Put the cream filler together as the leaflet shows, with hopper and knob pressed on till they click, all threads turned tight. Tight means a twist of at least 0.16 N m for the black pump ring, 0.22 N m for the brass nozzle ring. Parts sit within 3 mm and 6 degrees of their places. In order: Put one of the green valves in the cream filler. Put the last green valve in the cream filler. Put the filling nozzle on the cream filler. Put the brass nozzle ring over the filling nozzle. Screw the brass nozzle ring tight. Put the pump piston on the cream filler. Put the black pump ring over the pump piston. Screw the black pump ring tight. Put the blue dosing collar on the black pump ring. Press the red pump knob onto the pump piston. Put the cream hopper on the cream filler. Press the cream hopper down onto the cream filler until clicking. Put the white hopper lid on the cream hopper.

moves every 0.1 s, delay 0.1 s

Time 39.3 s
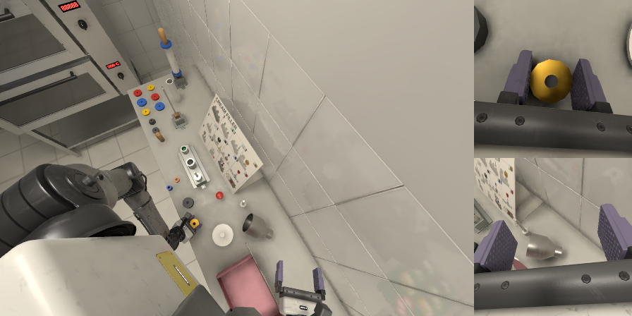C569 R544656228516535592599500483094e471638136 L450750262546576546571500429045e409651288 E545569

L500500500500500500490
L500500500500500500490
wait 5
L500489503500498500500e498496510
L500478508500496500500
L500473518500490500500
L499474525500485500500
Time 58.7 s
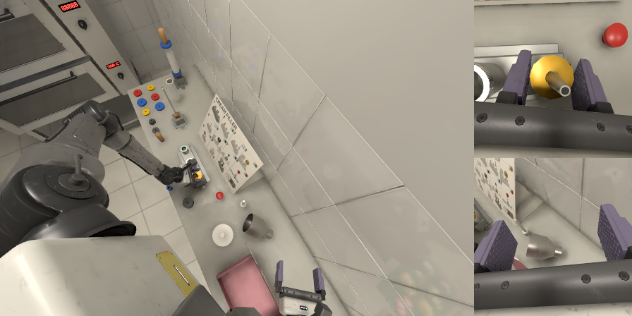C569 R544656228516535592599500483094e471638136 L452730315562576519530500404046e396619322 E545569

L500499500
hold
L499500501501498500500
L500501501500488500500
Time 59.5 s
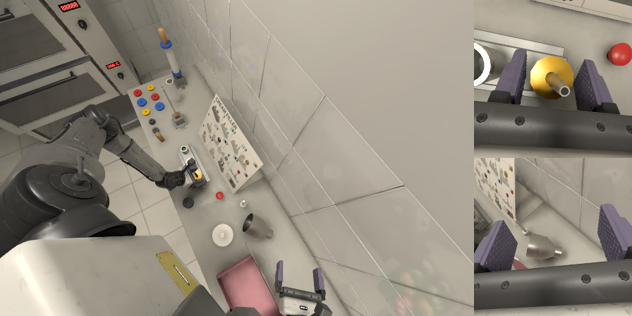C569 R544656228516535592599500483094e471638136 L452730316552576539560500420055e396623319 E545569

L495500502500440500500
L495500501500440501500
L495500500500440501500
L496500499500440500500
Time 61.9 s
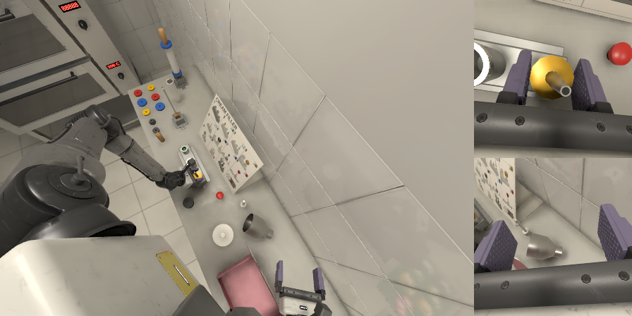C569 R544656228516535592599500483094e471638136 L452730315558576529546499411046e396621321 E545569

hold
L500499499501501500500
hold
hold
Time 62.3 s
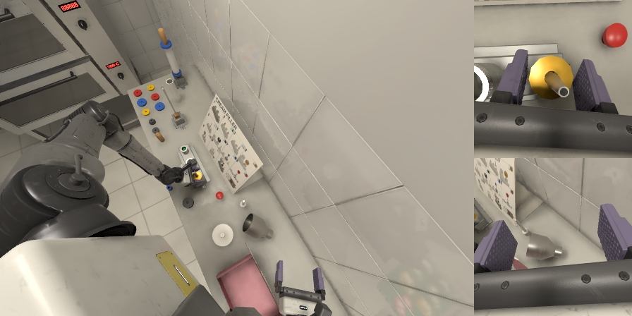C569 R544656228516535592599500483094e471638136 L453730315562576519530500404055e396620322 E545569

L499500500500498500500
L499500501500488500500
L499500502500475500500
L499501502500459500500
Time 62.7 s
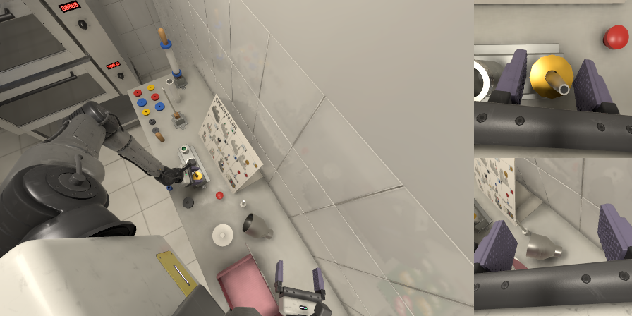C569 R544656228516535592599500483094e471638136 L452730315561576524536500407055e396620321 E545569

L498501503500447500500e507521487
L497501503500442500500
L496500503500440500500
L494500501500440500500
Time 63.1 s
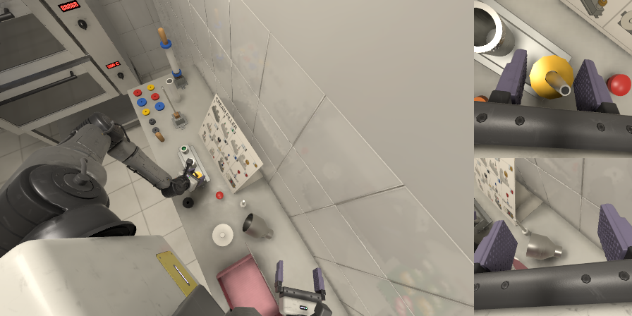C569 R544656228516535592599500483094e471638136 L452730317532576557588500452055e398628316 E545569

L495500499500440500500
L496500499500439500500e521523483
L496500499500439501500
L497499498500440501500
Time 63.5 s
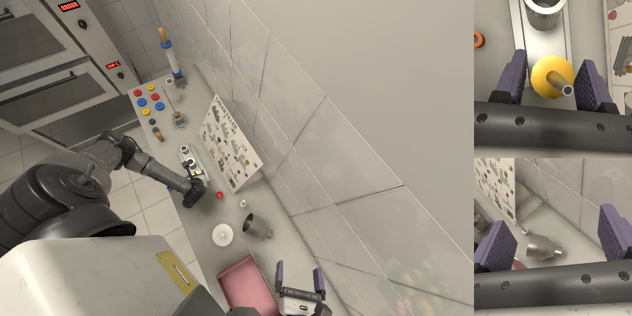C569 R544656228516535592599500483094e471638136 L449730316484577562597500526055e404638308 E545569

L497500496500442500488
L498500496500452500500
L499500498500468500500
L499500500500494500500
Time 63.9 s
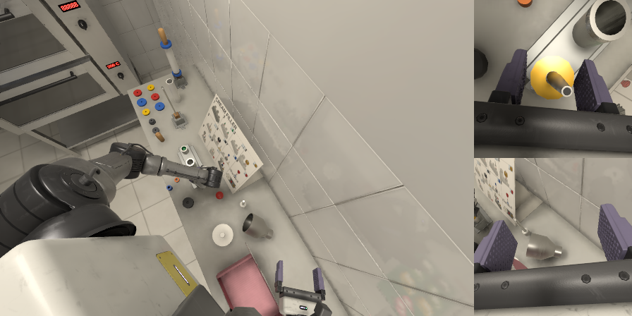C569 R544656228516535592599500483094e471638136 L448730315440576524538500593053e411645303 E545569

L500500502501519500500
L501500503501540500496
L502500504500553500500
L503500504500560500500
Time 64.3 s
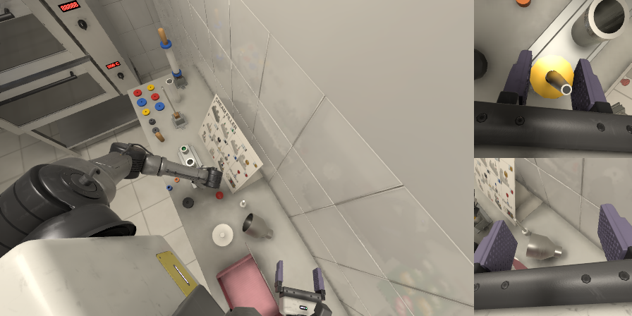C569 R544656228516535592599500483094e471638136 L448730315445576534553500585045e410644304 E545569

L504500503500561500500
L504500503500561500500e483477520
L505500501500561500500e484475521
L505500500500561500500e485474520
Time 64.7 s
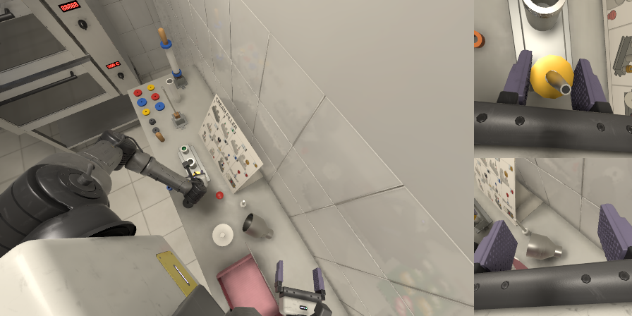C569 R544656228516535592599500483094e471638136 L450730317491576564599500515045e403636310 E545569

L505500499500560500500
L505500498500561500500
L504500497500559500500
L503500497500548500500
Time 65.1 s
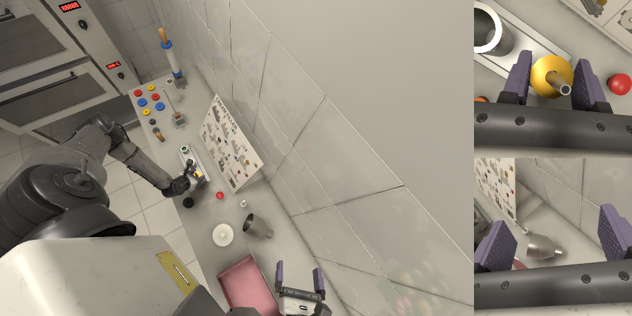C569 R544656228516535592599500483094e471638136 L452730316543576548575500433045e397625318 E545569

L501500497500535501500
L501500498500520501500
L500500499
hold
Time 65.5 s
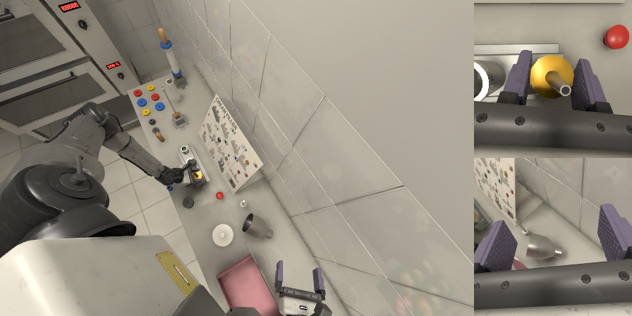C569 R544656228516535592599500483094e471638136 L452730315561576521532500405045e395620321 E545569

hold
L500500500500500500510
hold
hold
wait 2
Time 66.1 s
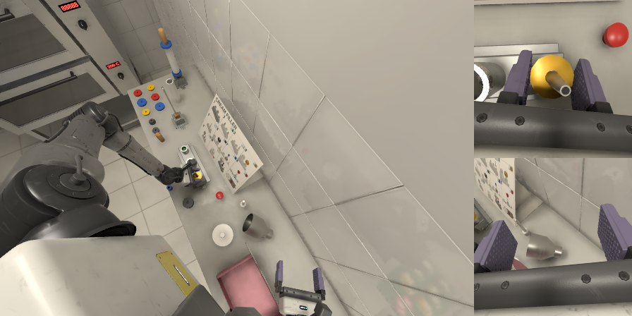C569 R544656228516535592599500483094e471638136 L452730315562576519530500405049e395620322 E545569

L500499500
L500499500500498500500
L500500501500488500500e502503499
L500501502500475500500
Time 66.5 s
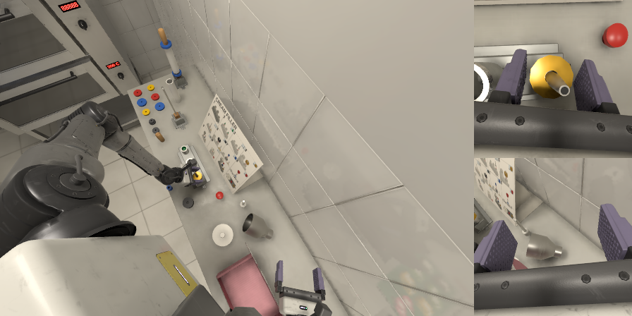C569 R544656228516535592599500483094e471638136 L452730315562576520531500405055e395620322 E545569

L499500503500460500500
L497500502500447500500
L496501502500441501500e510525483
L496501502500440501500e515526483
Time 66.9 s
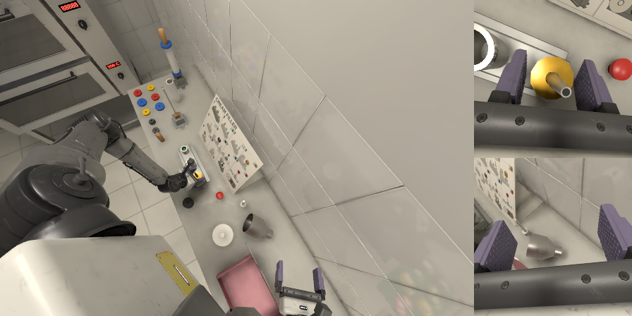C569 R544656228516535592599500483094e471638136 L452730316543576549575499434055e396625317 E545569

L496500502500440500500e517526483
L494500500500440500500
L495500499501440500500
L496499498501440501500
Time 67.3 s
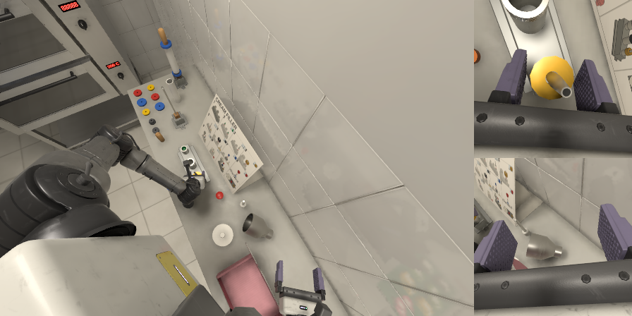C569 R544656228516535592599500483094e471638136 L450730317491577563599500515055e402636310 E545569

L497500497500440500500
L497500497500442500488
L497500497500452500500
L499500497500467500500
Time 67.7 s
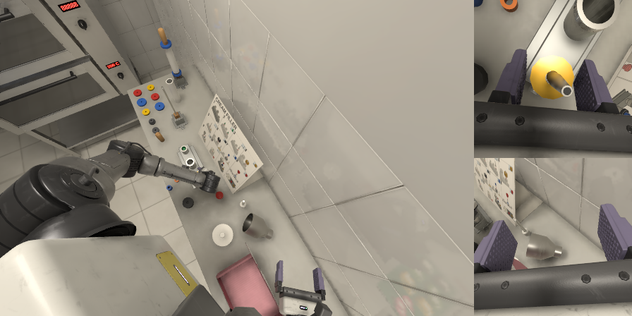C569 R544656228516535592599500483094e471638136 L448730316449577539561500579055e410644303 E545569

L500500499500494500500
L500500502500519500500
L501500504500540500500
L502500504500553500495e488485515
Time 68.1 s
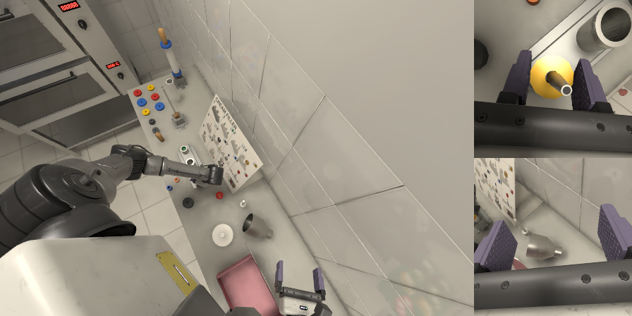C569 R544656228516535592599500483094e471638136 L448730315441576525539500592046e411645302 E545569

L503500504500560500500
L504500503500561500500
L505500502500561500500
L505500501500561500500
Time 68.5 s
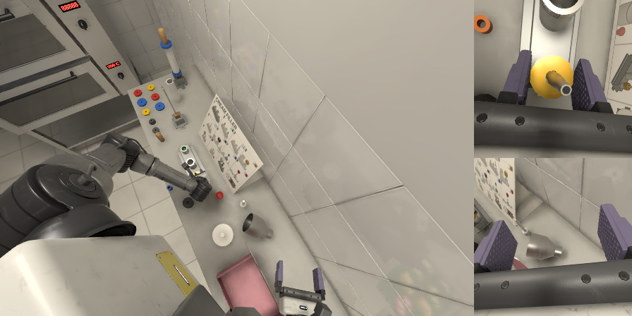C569 R544657228516535592599500483094e471638136 L449731316477576560593500536046e405638308 E545569

L505500500500561500500
L505500499500560500500
L505500498500560500500e491474521
L504499497500559501500e495476520
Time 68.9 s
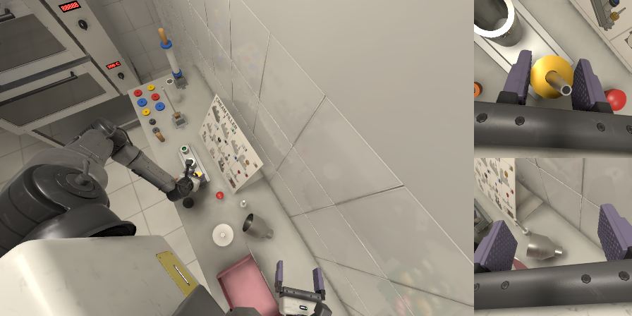C569 R544657228516535592599500483094e471638136 L451731316532576557587499452046e398628315 E545569

L503499497500549501500e498481515
L501499497500536501500
L500499498501520500500
hold
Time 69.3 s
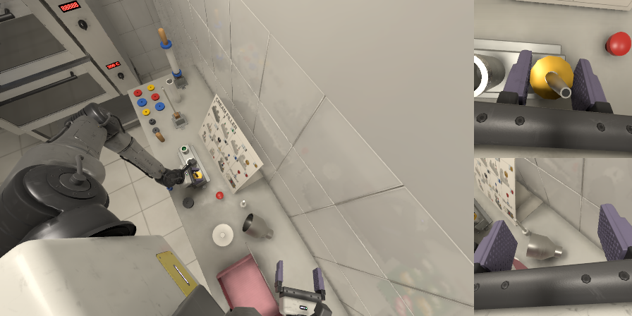C569 R544656228516535592599500483094e471638136 L453731315560576523536499407045e396621322 E545569

hold
hold
L499500499500501500510
hold
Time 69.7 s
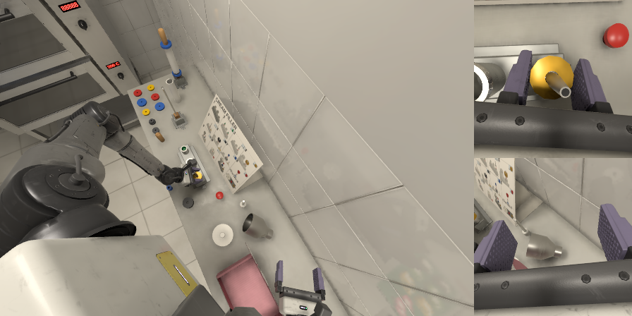C569 R544656228516535592599500483094e471638136 L453731315562576519530500405045e396620322 E545569

L500499499
hold
hold
hold
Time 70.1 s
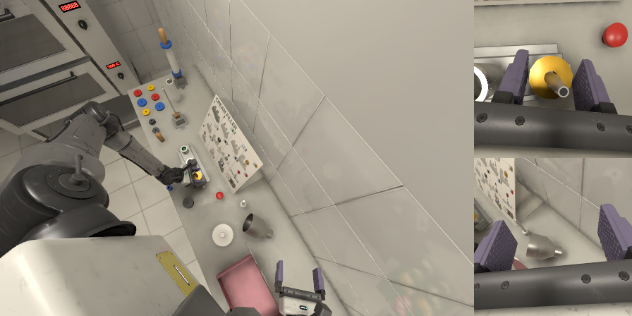C569 R544656228516535592599500483094e471638136 L453730315562576519529500404055e396620322 E545569

L499500501500493500500
L499500502500481500500
L499501502500466500500
L499501503500452500500e505518488
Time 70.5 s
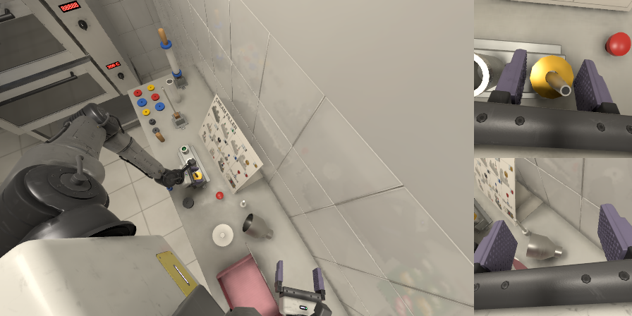C569 R544656228516535592599500483094e471638136 L452730315558576530546500411055e396621321 E545569

L497501503500443500500
L496500503500440501500
L494500501500439501500
L495500501500439500500
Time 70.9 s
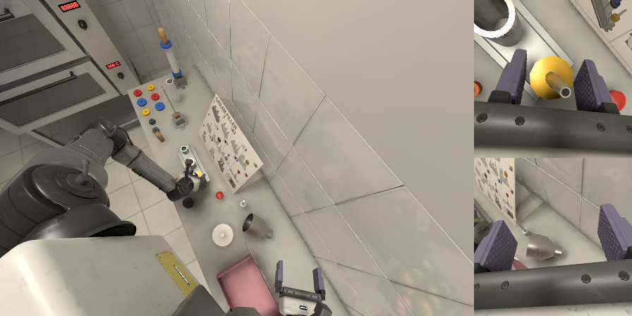C569 R544656228516535592599500483094e471638136 L451730317525576560593500463055e398629315 E545569

L495500500500439500500e520524483
L495500499500439500500e521522485
L496499498501439501500
L496500496500439501500
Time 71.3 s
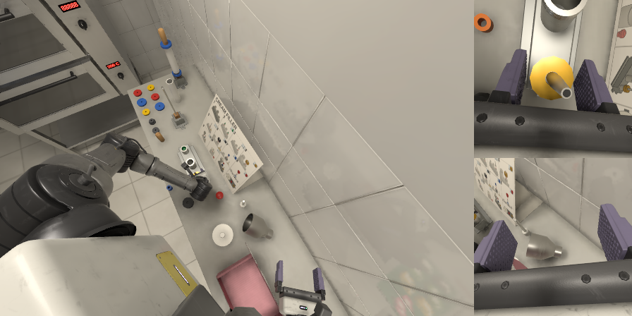C569 R544656228516535592599500483094e471638136 L449730316463577553582500557055e406639308 E545569

L498500496500446500487
L499500497500458500500
L499500498500473500500
L499500499500488500500
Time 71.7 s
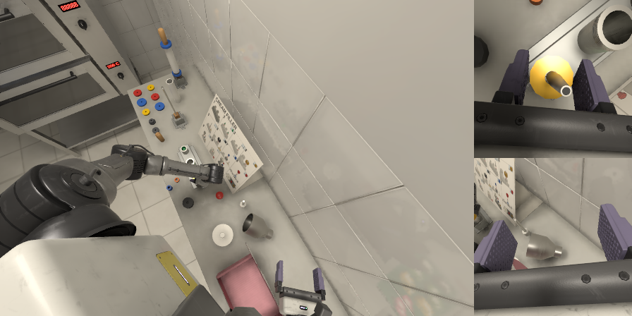C569 R544656228516535592599500483094e471638136 L448730315437576516525500597046e412645302 E545569

L500500500500503500500
L500500501500516500500
L500500502500528500496
L501500503500540500500
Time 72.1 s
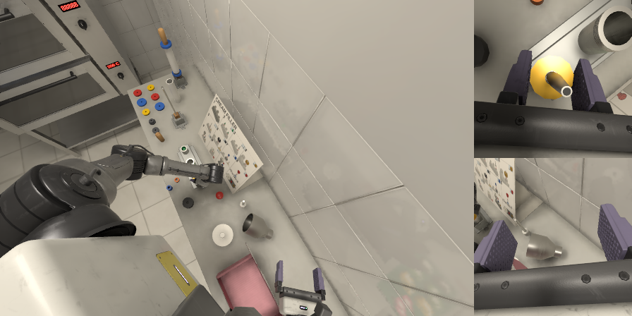C569 R544656228516535592599500483094e471638136 L448730315439576522534500594045e412645302 E545569

L502500504500547500500
L503500503500550500500
L503500503500550500500
L504500502500550500500
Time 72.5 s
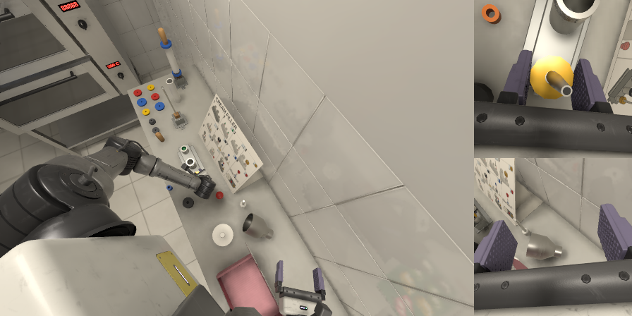C569 R544656228516535592599500483094e471638136 L449730316466576555585500553045e407641306 E545569

L504500501500550500500e487480517
L504500501500550500500
L504500500500545501500
L503499499500535501500
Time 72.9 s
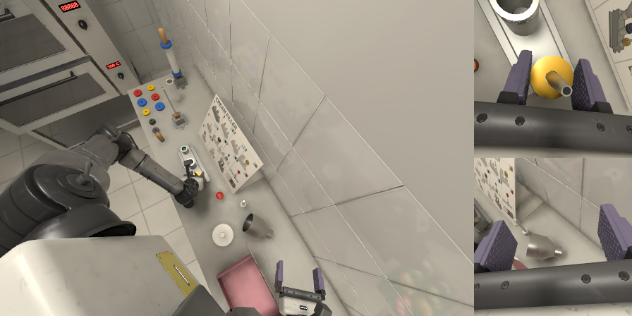C569 R544656228516535592599500483094e471638136 L451731317511576564599499484045e401634312 E545569

L502499499500526501500
L501499499500521500500
L501499499500517500500
L501499499500514500500
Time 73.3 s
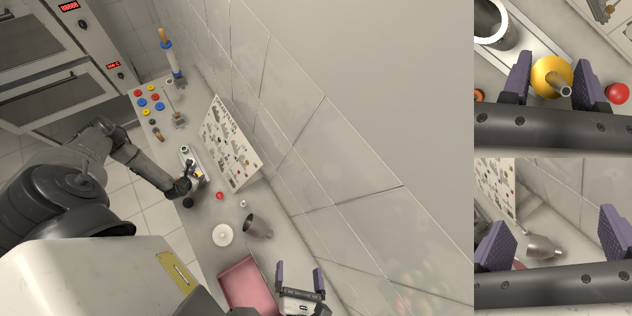C569 R544656228516535592599500483094e471638136 L451731316533576556587500450045e398628316 E545569

L501499499500511500500
L500499499500510500500
L500499499500508501500
hold
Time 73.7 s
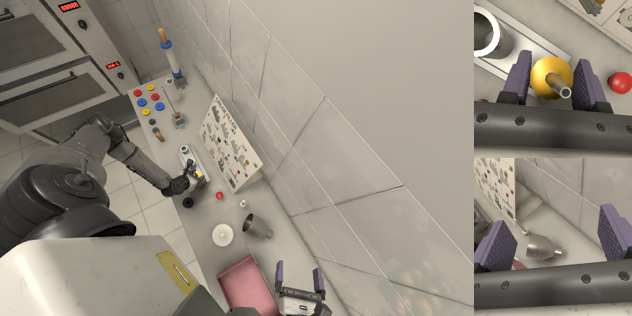C569 R544656228516535592599500483094e471638136 L452731316540576551579500439046e397627317 E545569

L499499499500503500505
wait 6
L499499499499502500510
L499499499499502500507
hold
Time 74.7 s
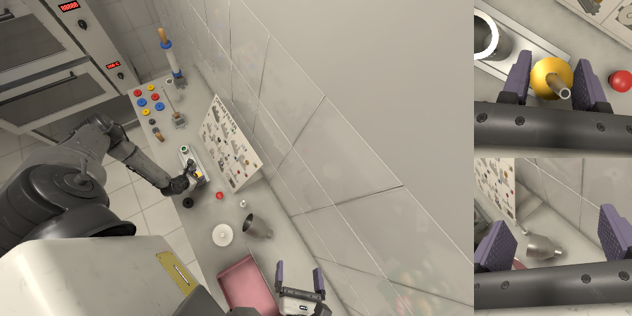C569 R544656228516535592599500483094e471638136 L452731316541576551578500437046e397626317 E545569

hold
hold
L500500500
L500493500500500500509
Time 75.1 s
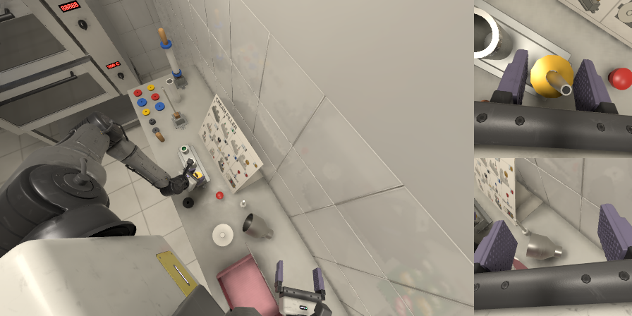C569 R544656228516535592599500483094e471638136 L452730316541576550577500436053e397626317 E545569

L500480500
L501465501
L502454500
L507451496e488471514
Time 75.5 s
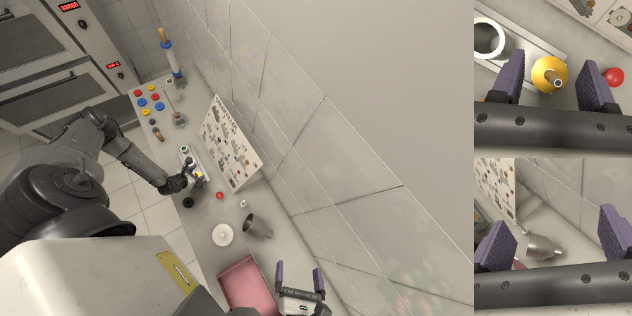C569 R544656228516535592599500483094e471638136 L452722316541576550577500436062e393621320 E545569

L516452491500501500500
L530463485501504499486
L540478479502507498500
L547492474502509497500
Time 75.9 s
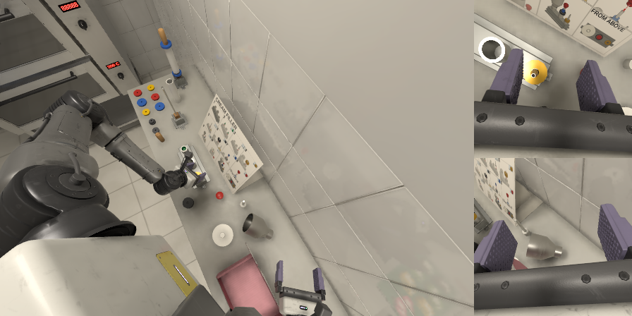C569 R544656228516535592599500483094e471638136 L458703313542576549576500435062e390612324 E545569

L550502473502509497500
L549508474502508498500
L548510474501508498500e537530494
L547510474501507498500e539528493
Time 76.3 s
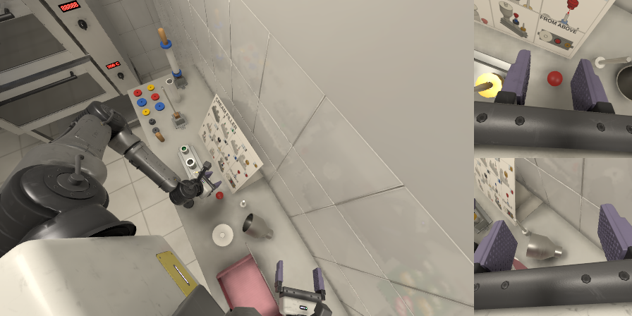C569 R544656228516535592599500483094e471638136 L478703302551573546567500426048e401623322 E545569

L548509474502507498500
L547509473502508498500
L546509474501508498500
L537511479501506499500
